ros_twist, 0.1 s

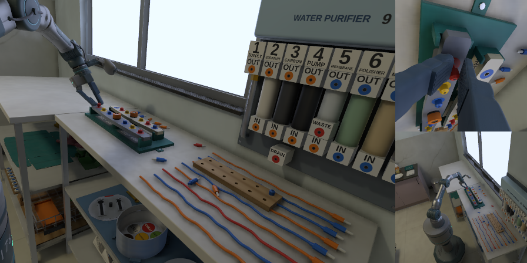R 423 625 910, 45 -19 -87, 87 30 39, 12. Base. Camera 292 -493 1197, 50 80 -33, 87 -48 15

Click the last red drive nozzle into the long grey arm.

twist: {linear: {x: -0.001, y: 0.007, z: 0.001}, angular: {x: 0.00, y: 0.00, z: 0.00}}
gripper: {position: 0.009}
cmd_vel: {linear: {x: 0.000, y: 0.000}, angular: {z: 0.00}}
